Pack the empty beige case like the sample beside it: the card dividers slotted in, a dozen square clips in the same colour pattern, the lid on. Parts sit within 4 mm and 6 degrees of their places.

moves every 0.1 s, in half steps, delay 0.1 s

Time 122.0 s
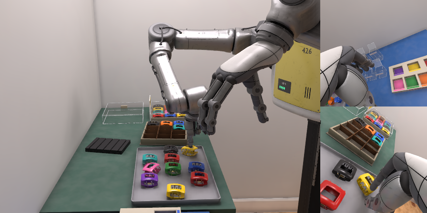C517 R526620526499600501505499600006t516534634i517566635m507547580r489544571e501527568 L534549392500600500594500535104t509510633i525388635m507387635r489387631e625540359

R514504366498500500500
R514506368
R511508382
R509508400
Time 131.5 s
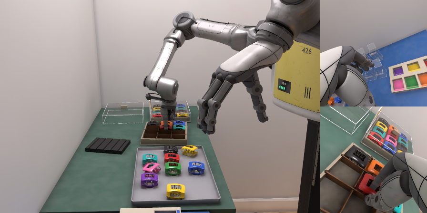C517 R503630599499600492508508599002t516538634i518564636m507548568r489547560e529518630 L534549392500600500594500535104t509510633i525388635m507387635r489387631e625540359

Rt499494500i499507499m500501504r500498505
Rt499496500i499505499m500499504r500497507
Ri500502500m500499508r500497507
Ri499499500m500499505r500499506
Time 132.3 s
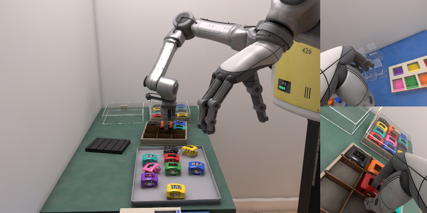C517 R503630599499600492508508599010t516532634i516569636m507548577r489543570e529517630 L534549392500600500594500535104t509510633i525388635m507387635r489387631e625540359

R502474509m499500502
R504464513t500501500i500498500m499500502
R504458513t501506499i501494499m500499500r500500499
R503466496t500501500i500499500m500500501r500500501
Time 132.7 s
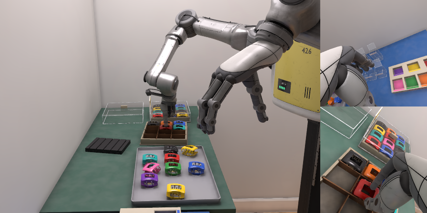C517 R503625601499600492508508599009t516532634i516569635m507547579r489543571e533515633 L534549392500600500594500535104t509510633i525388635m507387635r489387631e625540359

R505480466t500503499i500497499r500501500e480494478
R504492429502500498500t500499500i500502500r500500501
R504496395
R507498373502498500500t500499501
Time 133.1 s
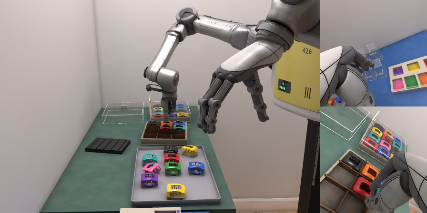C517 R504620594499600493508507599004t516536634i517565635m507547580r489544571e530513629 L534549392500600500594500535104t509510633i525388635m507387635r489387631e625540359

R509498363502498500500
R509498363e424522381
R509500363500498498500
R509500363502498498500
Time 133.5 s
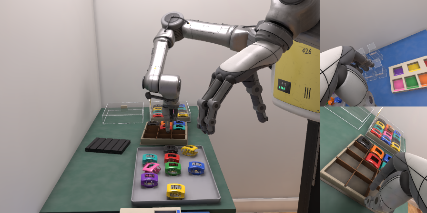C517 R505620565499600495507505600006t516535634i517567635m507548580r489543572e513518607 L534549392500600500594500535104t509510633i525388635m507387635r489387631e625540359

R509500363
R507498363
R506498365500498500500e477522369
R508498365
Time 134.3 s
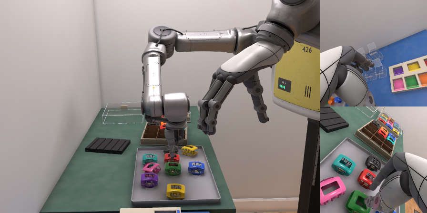C517 R508620504500600499505501600006t516535635i517567635m507548580r489543572e501529550 L535549392500600500594500535104t509510633i525388635m507387635r489387631e626539358

R505504369500498502500
R505506381
R504508397
R500506427498500502500
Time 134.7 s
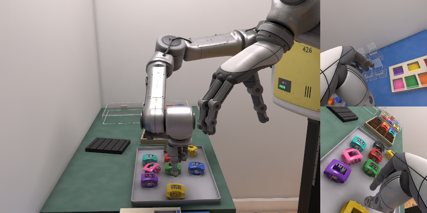C517 R510621475500600501504499600006t516535635i517567635m507548580r489543572e509535523 L534549392500600500594500535104t509510633i525388635m507387635r489387631e626539358

R499502463
R498500487
hold
hold
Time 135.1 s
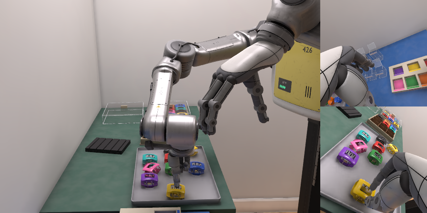C517 R510622463500600500504500600006t516535635i517567635m507548580r489543572e515538513 L534549392500600500594500535104t509510633i525388635m507387635r489387631e625539359

hold
hold
hold
R499498504
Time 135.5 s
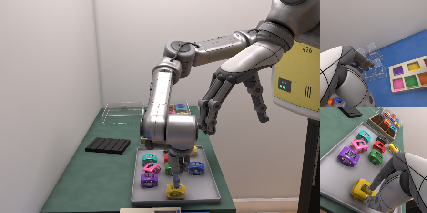C517 R510622463500600500504500600006t516535635i517567635m507548580r489543572e515538513 L534549392500600500594500535104t509510633i525388635m507387635r489387631e626539358

R499500506
hold
hold
hold
R502504502500498500500
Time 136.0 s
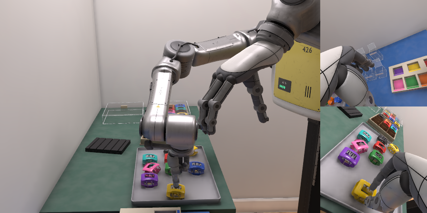C517 R509623464500600500504500600006t516535635i517567635m507548580r489543572e514538514 L534549392500600500594500535104t509510633i525388635m507387635r489387631e626539358

R503514505
R503526505
R504532503
R502526502
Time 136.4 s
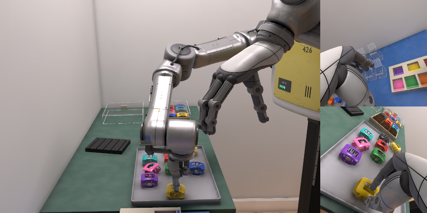C517 R510627464500600500503500600006t516535635i517567635m507548580r489543572e515540513 L534549392500600500594500535104t509510633i525388635m507387635r489387631e626539358

R502516502
R502506502
hold
Rt500503500
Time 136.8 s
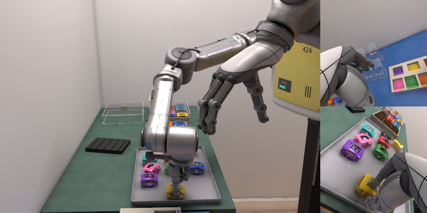C517 R510630464500600500503500600006t516535635i517567635m507548580r489543572e516543513 L534549392500600500594500535104t509510633i525388635m507387635r489387631e626539358

Rt501506500i500497501
hold
Rt501505500i500496500
Rt500502499
Rt501506498i501493498m500500499r500500499
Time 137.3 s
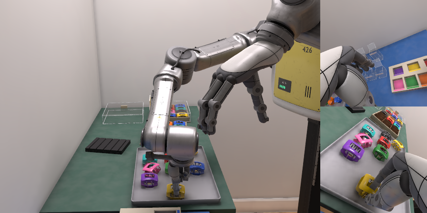C517 R510630464500600500503500600001t517539635i517565636m507547580r489543572e516543513 L534549392500600500594500535104t509510633i525388635m507387635r489387631e626539358

Rt501510496i502489496m500500496r500500497
Rt501512496i502488496
Rt501512496m500500497r500500497
Rt501512496m500500497r500500497
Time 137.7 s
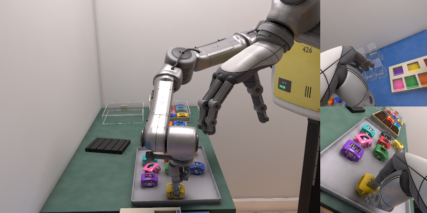C517 R510630464500600500503500600000t517540634i517563635m507548577r489543569e516543513 L534549392500600500594500535104t509510633i525388635m507387635r489387631e626539358

Rt501512496m500500497r500500497
Rt501512496m500500497r500500497
Rt501512496m500500497r500501497
Rt501512496m500500497r500501497
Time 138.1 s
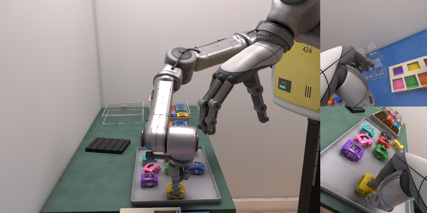C517 R510630464500600500503500600000t517540634i517563635m507548574r489543566e516543513 L534549392500600500594500535104t509510633i525388635m507387635r489387631e626539358

R502488502t501511496m500500497r500501497
R502474502t501511496m500500497r500501497
R501454504t501511496m500500497
R500438510t501511497m500501497r500501498
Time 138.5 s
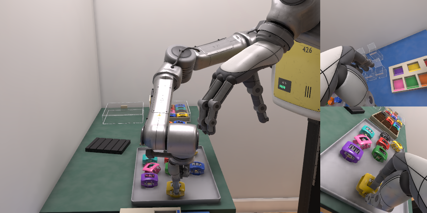C517 R510628464500600500503500600000t517540634i517563635m507548570r489545562e515541513 L534549392500600500594500535104t509510633i525388635m507387635r489387631e626539358

R497446528t501511497r500502499
R492468553t501511497
R487486589t501512496
R481494619t501512496
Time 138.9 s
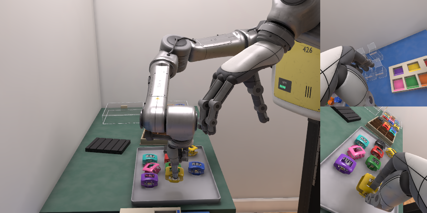C517 R509618470500600499503501600000t517540634i517563635m507549567r489547560e511534520 L535549392500600500594500535104t509510633i525388635m507387635r489387631e626539359

R478498632500502500500t501512496
R479500637t501511496
R479500639t501511496e481474619
R479500639500500498500t501511496e489474618
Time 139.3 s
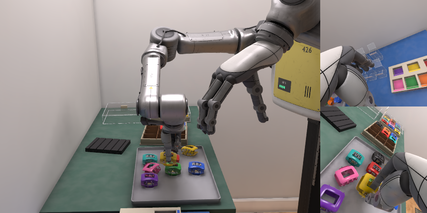C517 R504617497499600498504502600000t517540634i517563635m507549567r489547560e502528545 L534549392500600500594500535104t509510633i525388635m507387635r489387631e626539358

R479498639t501511496
R477498638500502500500t501511496
R478502640500502500500t501511497
R479498639t501511497
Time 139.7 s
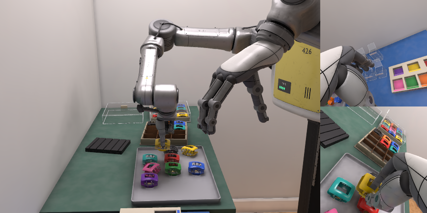C517 R499617526499600497504503600000t517540634i517563635m507549567r489547560e502523572 L534549392500600500594500535104t509510633i525388635m507387635r489387631e626540358

R479498637500500500500t501511497
R479498637t501512496e540480610
R479500637t501512496e545478601
R480500635500502502500t501512496e551482594
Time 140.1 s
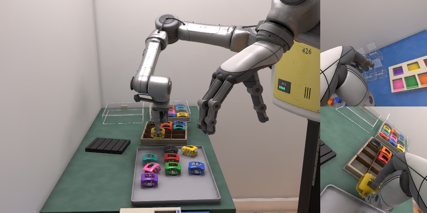C517 R494617557499600496504504600000t517540634i517563635m507549567r489547560e509518599 L534549392500600500594500535104t509510633i525388635m507387635r489387631e626540358

R478502634t501511496e556486590
R479504628t501511496e556490580
R483504615500500500500t501511496e549496563
R486504591t501511496e538496544
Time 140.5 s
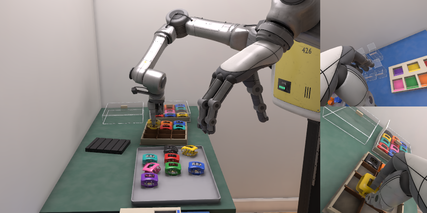C517 R489618586499600495505505600000t517540634i517563635m507549567r489547560e522514620 L534549392500600500594500535104t509510633i525388635m507387635r489387631e626540358

R491502557t501511497
R497500526t501511497
R500498508t501511497
Rt501512496
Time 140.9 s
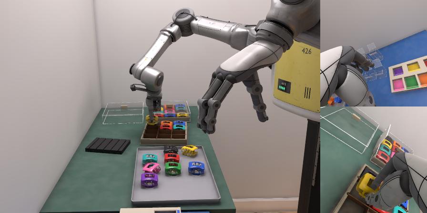C517 R487619600499600495505505600000t517540634i517563635m507549567r489547560e528513627 L534549392500600500594500535104t509510633i525388635m507387635r489387631e625540359

Rt501512496
Rt501512496
Rt501511496
Rt501511496
R503498496t501511496
Rt501511496
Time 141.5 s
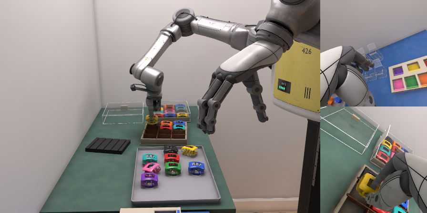C517 R487619600499600496505504600000t517540634i517563635m507549567r489547560e528513627 L534549392500600500594500535104t509510633i525388635m507387635r489387631e625540359

R503498496t501511496
Rt501511497
Rt501511497
hold
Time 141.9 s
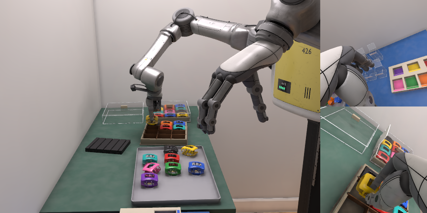C517 R487619599499600496505504600000t517540634i517563635m507549567r489547560e528514627 L534549392500600500594500535104t509510633i525388635m507387635r489387631e625540359

R502500502t501512496
R502506502t501512496
R504516503500502500500t501511496
R504526501t501511496
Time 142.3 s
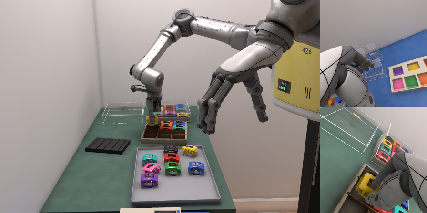C517 R487620600499600496505505600000t517540634i517563635m507549567r489547560e528514627 L534549392500600500594500535104t509510633i525388635m507387635r489387631e625540359

R502534500t501511496
R500534500t501511496
R502530502t501511496
R504518503t501511497
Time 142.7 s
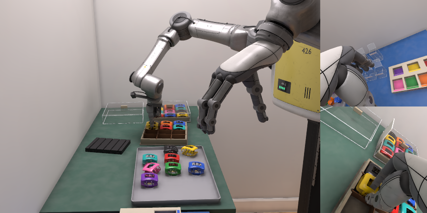C517 R487628600499600496506504600000t517540634i517563635m507549567r489547560e525518625 L534549392500600500594500535104t509510633i525388635m507387635r489387631e625540359

R504508503
R502502502
Rt501512496
Rt501512496
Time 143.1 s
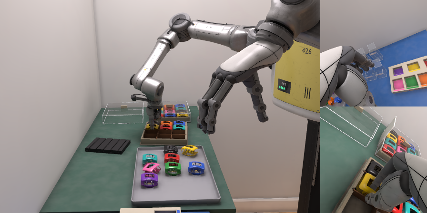C517 R487630600499600496506504600000t517540634i517563635m507549567r489547560e524519625 L534549392500600500594500535104t509510633i525388635m507387635r489387631e625540358

Rt501511496
Rt501506498i501494498
Rt500501500i500499500
Rt500499500i500501500
hold
Rt500499500i500501500
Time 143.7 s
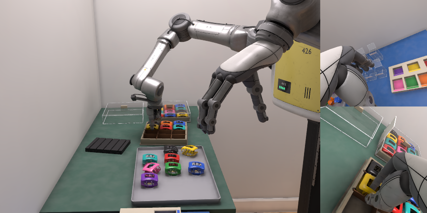C517 R487630600499600496506504600002t517539634i517564636m507549567r489547560e524519625 L534549392500600500594500535104t509510633i525388635m507387635r489387631e625540359

Rt500499500
Rt499496500i499504500
Rt499494500i499505500m500499505r500498505
Rt499495500i499503500m500498507r500497507
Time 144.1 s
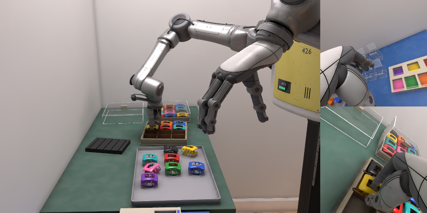C517 R487630600499600496506504600004t516537634i517566636m507549567r489547560e524519625 L534549392500600500594500535104t509510633i525388635m507387635r489387631e625540359

Rm500499509r500497507
Rm500500505r500499506
Rm500501504
Rr500500503
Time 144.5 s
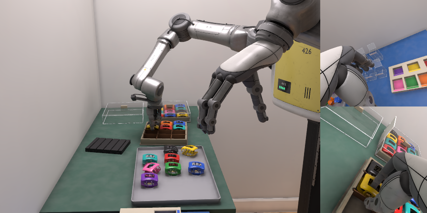C517 R487630600499600496506504600010t516532634i516569636m507547576r489544568e524519625 L534549392500600500594500535104t509510633i525388635m507387635r489387631e625540359

R502494500m500500502
R503488505m500500502
R502476509
R502468511t500502499i500497499m500499502
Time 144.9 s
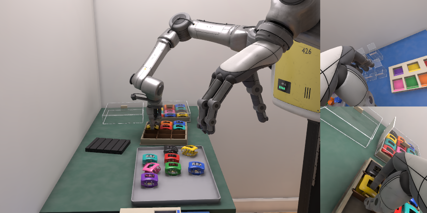C517 R487629601499600496506504600010t516532634i516569636m507548578r489544571e525518625 L534549392500600500594500535104t509510633i525388635m507387635r489387631e625540359

R504462513t501506498i501493498m500499500r500500499
R506462503t500501500i500498500m500500501r500500501
R509474485t500503499i500496499m500500499r500500499
R516488458502498500500t500506499i501494499m500500497r500500497e480494478
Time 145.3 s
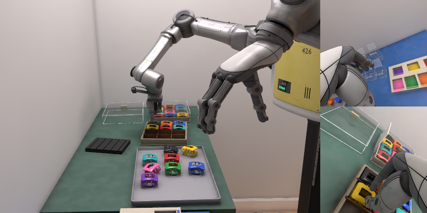C517 R488621602499600495506505600003t516536633i517564635m507547579r489544571e529515629 L534549392500600500594500535104t509510633i525388635m507387635r489387631e625540358

R525494423502494500500t501510498i502490497e463500460
R533498396502494498500t500508498m500500496r500500497e448508441
R538498381502494498500t499494502i499507502m499500502r500500503e441514427
R538498377502492498500e438516412
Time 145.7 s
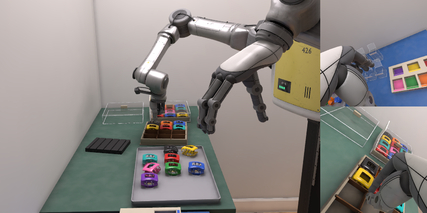C517 R493620587499600497503504600000t517543632i518557633m507547576r489544568e522515621 L534549392500600500594500535104t509510633i525388635m507387635r489387631e625540359

R540502377502492498500m500500502e439522404
R540504377502494498500m500500502e443524395
R538506379500494500500e451528388
R536506389500494500500e461526399
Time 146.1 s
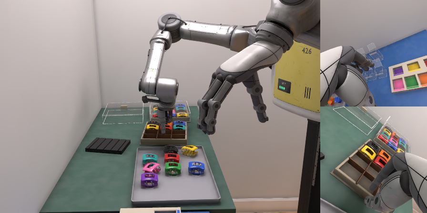C517 R501620560500600499497501600005t516535634i517566635m507547579r489544571e509519600 L534549392500600500594500535104t509510633i525388635m507387635r489387631e625540359

R530508410500494498500e472526413
R521506435500496498500e482518435
R513504464500498500500
R507500487
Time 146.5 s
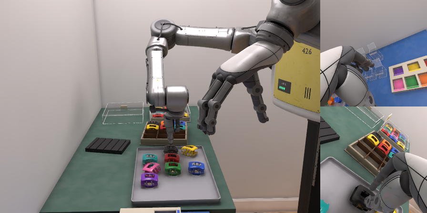C517 R507622540500600500493500600005t516535634i517566636m507547580r489544571e503524581 L534549392500600500594500535104t509510633i525388635m507387635r489387631e625540358

R502500498
hold
hold
R502498502
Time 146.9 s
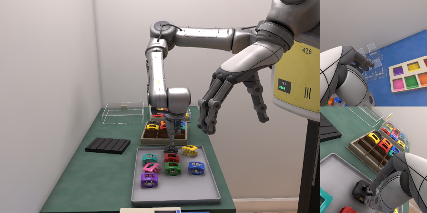C517 R508622538500600500493500600005t516535634i517566636m507547580r489544571e502524579 L534549392500600500594500535104t509510633i525388635m507387635r489387631e626540358

hold
hold
R501498504
hold
hold
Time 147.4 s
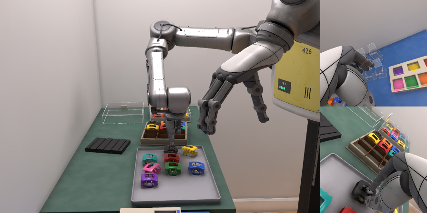C517 R508622538500600500493500600005t516535634i517566636m507547580r489544571e502524579 L534549392500600500594500535104t509510633i525388635m507387635r489387631e626540358

R502500502
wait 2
R502506502
R504514503500498500500
R504526503
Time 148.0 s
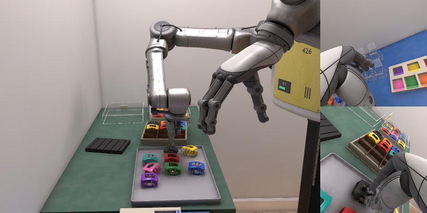C517 R508623538500600500493500600005t516535634i517566636m507547580r489544571e502525579 L534549392500600500594500535104t509510633i525388635m507387635r489387631e626540358

R504534503
R502530502
R502518502
R502508502
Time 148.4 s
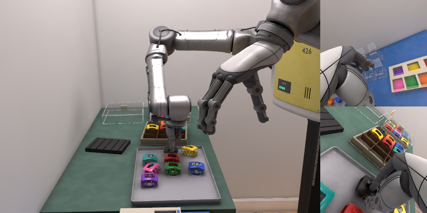C517 R508630538500600500492500600005t516535634i517566636m507547580r489544571e502529578 L534549392500600500594500535104t509510633i525388635m507387635r489387631e626540358

hold
hold
Rt501502500i500499500
Rt501506500i500495500
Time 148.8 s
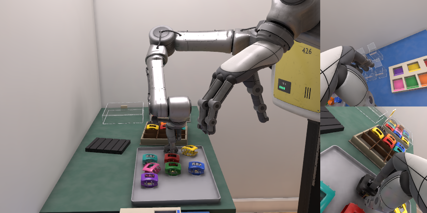C517 R508631538500600500492500600005t516535634i517566636m507547580r489544571e502530577 L534549392500600500594500535104t509510633i525388635m507387635r489387631e626540358

hold
Rt501505500i500495500
Rt500503499i500496499
Rt500507497i501492497m500500498r500500498
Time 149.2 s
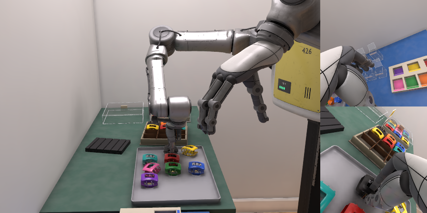C517 R508630538500600500492500600001t516538635i517563636m507547580r489544571e502530577 L534549392500600500594500535104t509510633i525388635m507387635r489387631e626540358

Rt501512495i502488495m500500496r500500497
Rt501512496r500500497
Rt501513496m500500497r500500497
Rt501512497m500500497r500500497
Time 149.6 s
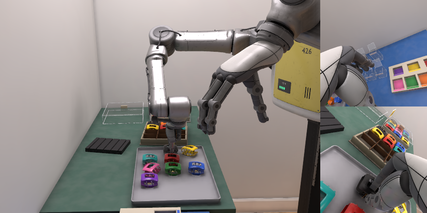C517 R508631538500600500492500600000t517539634i517561635m507547577r489544568e502530577 L534549392500600500594500535104t509510633i525388635m507387635r489387631e626540358

Rt501512497m500500497r500500497
Rt501512497m500500497r500500497
Rt501511496m500500497r500501497
Rt501511496m500500497r500501497
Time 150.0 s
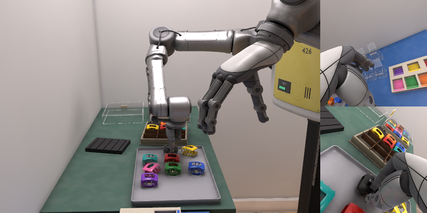C517 R508631538500600500492500600000t517539634i517562635m507547573r489544564e502530577 L534549392500600500594500535104t509510633i525388635m507387635r489387631e626540358

R502490502t501511496m500500497r500501497
R502478502t501511496m500500497r500501498
R502456502t501511496m500500497
R503438507t501511497m500501498r500502499
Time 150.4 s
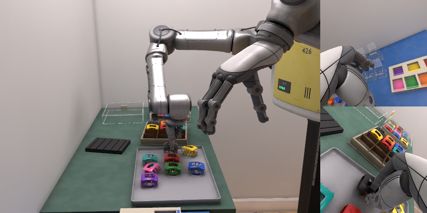C517 R508627538500600500492500600000t517539634i517562635m507548570r489545561e502528578 L534549392500600500594500535104t509510633i525388635m507387635r489387631e626540358

R507446526498502500500t501511497m500501498
R511466549498504500500t501511497
R516484585498508500500t501511496
R522496614498510502500t501511496
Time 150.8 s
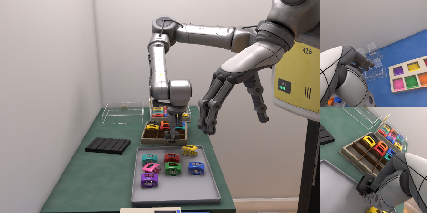C517 R510617546500600499494501600000t517539634i517562635m507549568r489547560e504521586 L534549392500600500594500535104t509510633i525388635m507387635r489387631e626540358

R527504630498510502500t501511496e549482612
R527504630498510500500t501511497e560478612
R524504615498510500500t501511497
R520504594500508500500t501511497
